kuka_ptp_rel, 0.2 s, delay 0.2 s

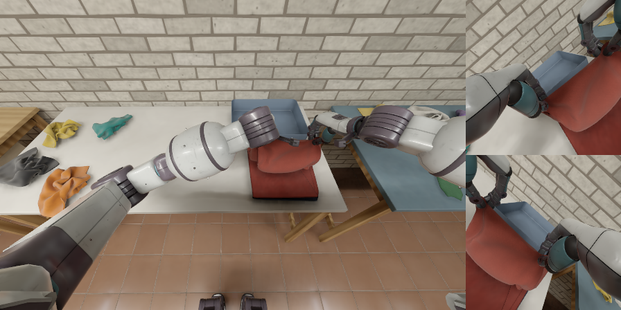R joints 80 80 -78 128 40 -47 51, 613 -324 1007, 18 0 -98, 95 24 18, 1, tips 24 50 151, 30 71 154, 5 72 154. L joints 64 19 -63 121 12 -96 57, 613 -111 1008, 18 -1 -98, -96 22 -18, 0, tips 22 -50 152, 27 -71 154, 6 -70 153. Torso joints 518. Base. Head 0 52. Camera 163 0 1484, 62 0 -79, 0 -100 0

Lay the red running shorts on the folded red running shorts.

R: PTP_REL {A1 -2.55, A2 1.16, A3 -0.63, A4 1.50, A5 -6.64, A6 1.55, A7 4.48}
R: GRIP(0.1)
L: PTP_REL {A1 -1.43, A2 0.80, A3 -2.04, A4 1.51, A5 -3.63, A6 0.65, A7 1.32}
